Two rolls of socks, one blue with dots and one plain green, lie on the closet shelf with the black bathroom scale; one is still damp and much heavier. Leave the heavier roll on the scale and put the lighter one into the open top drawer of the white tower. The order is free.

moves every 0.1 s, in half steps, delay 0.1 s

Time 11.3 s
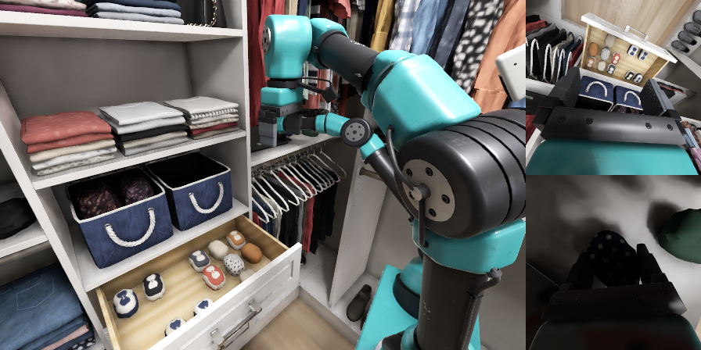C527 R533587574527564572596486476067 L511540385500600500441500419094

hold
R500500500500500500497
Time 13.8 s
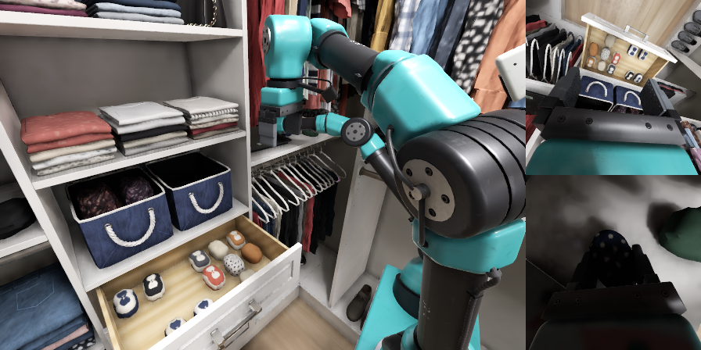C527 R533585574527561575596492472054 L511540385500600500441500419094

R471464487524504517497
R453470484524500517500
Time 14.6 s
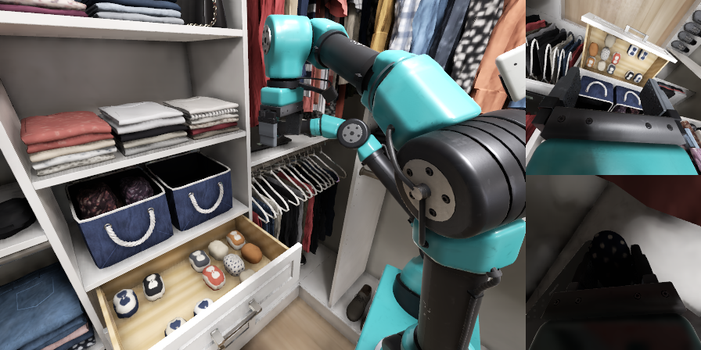C527 R506576566504543590598516489052 L511540385500600500441500419094

R435502484498472488497
R445502486498476491500
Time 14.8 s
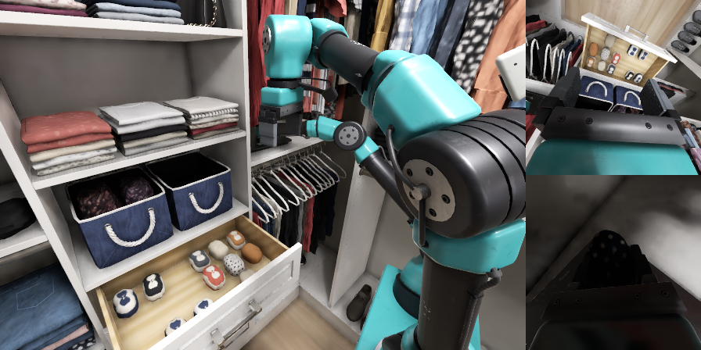C527 R498577565495544590599511500051 L511540385500600500441500419094

R464506491498484494497
R482510497498490494500
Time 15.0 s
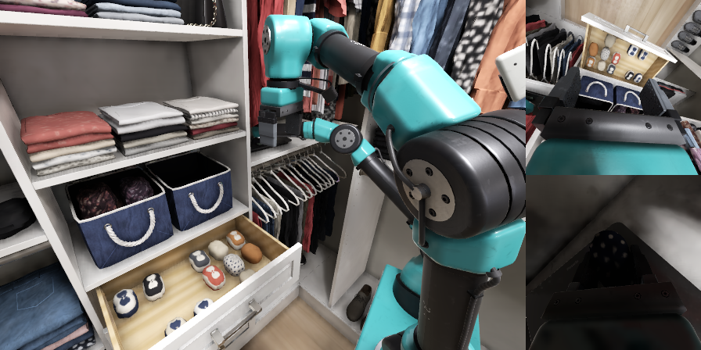C527 R493577563489545589599508508051 L511540385500600500441500419094

R493516498498494494497
R499520498498496494540
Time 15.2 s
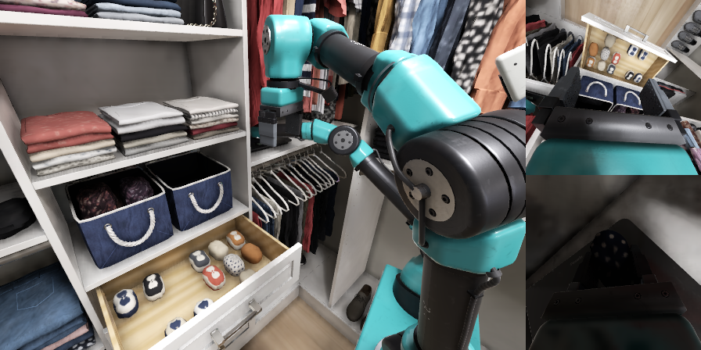C527 R491578563488546588599506511050 L511540385500600500441500419094

R500514500499498498540
R500508500500500500538
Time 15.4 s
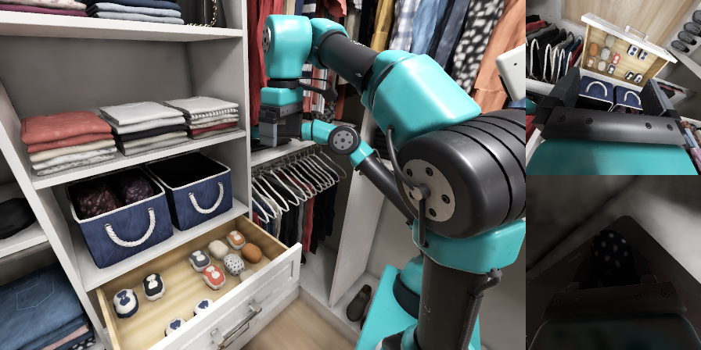C527 R491580563487547587599505512064 L511540385500600500441500419094

hold
hold
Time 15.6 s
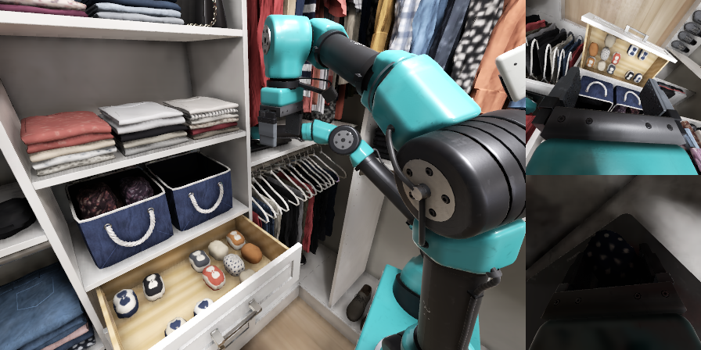C527 R491580563487547588599505512083 L511540385500600500441500419094

hold
hold
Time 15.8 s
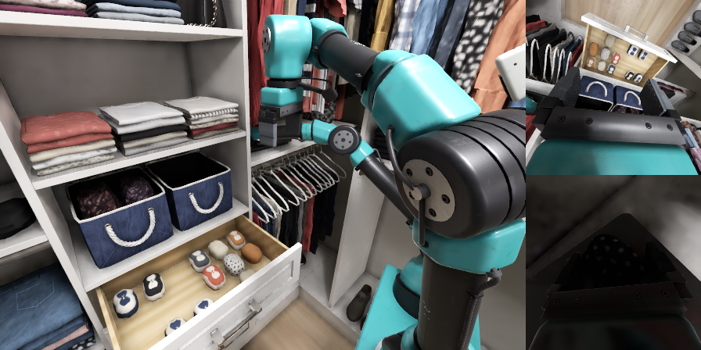C527 R491580563487547588599505512094 L511540385500600500441500419094

hold
hold
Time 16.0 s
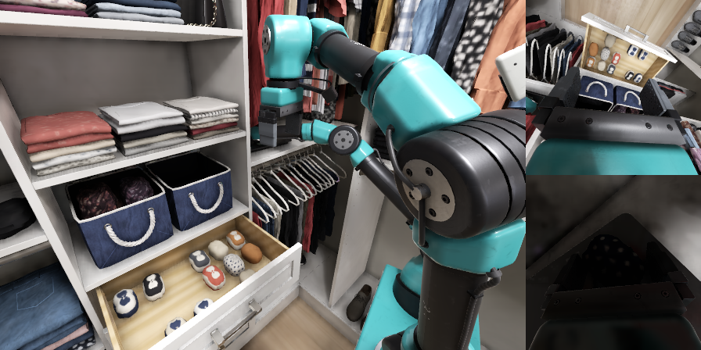C527 R491580563488547588599505512094 L511540385500600500441500419094

hold
hold
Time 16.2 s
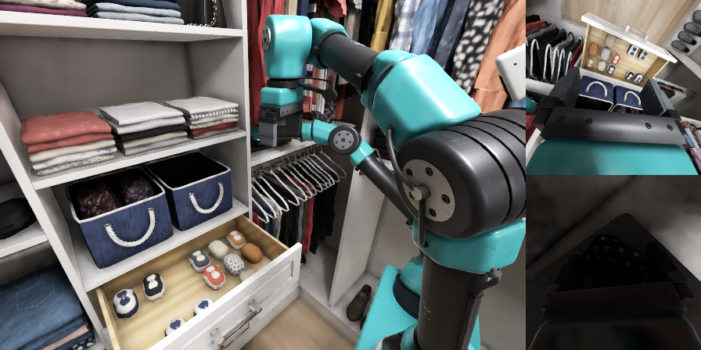C527 R491580563488547588599505512094 L511540385500600500441500419094

hold
hold
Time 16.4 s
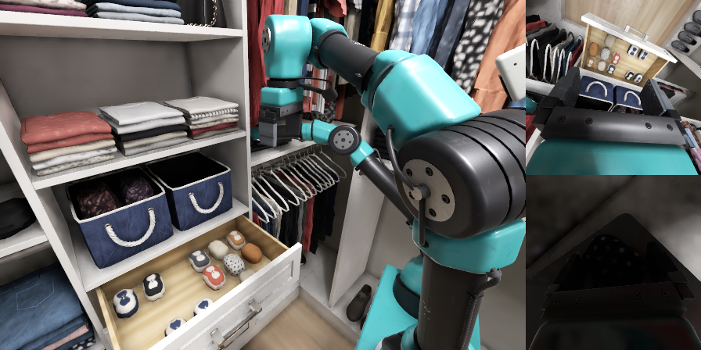C527 R491580563488547588599505512094 L511540385500600500441500419094

hold
R504496489
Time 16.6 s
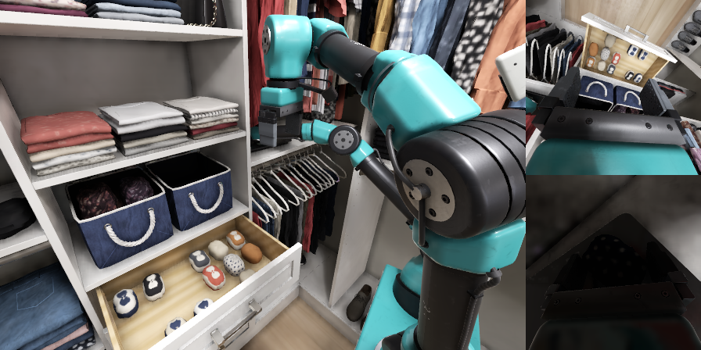C527 R491580563488547588599505512094 L511540385500600500441500419094

R509492477503502503500
R520484471506504511500
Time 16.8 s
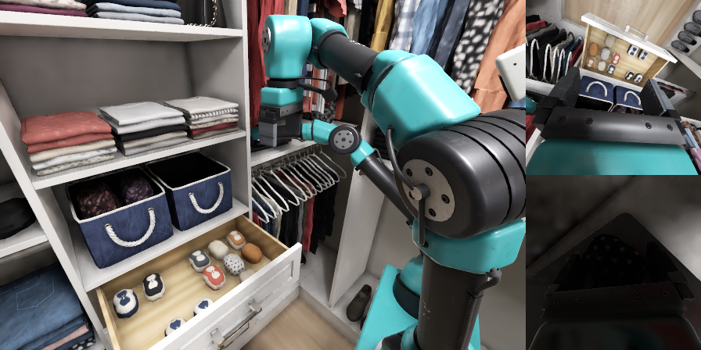C527 R492580561488546588599505511094 L511540385500600500441500419094

R528484472510508515500
R535484474514510520500
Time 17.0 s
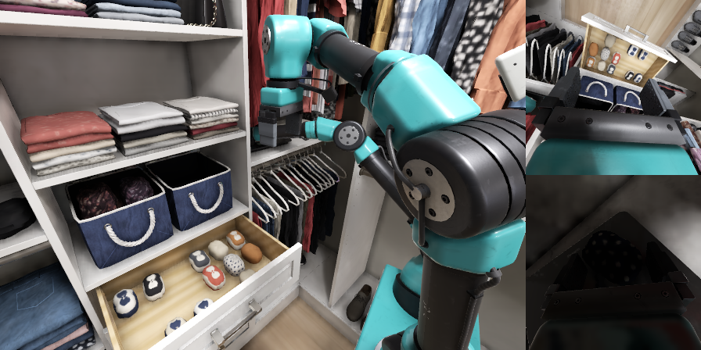C527 R494578558487543589599509509094 L511540385500600500441500419094

R536490478515510524500
R540490480514510527500
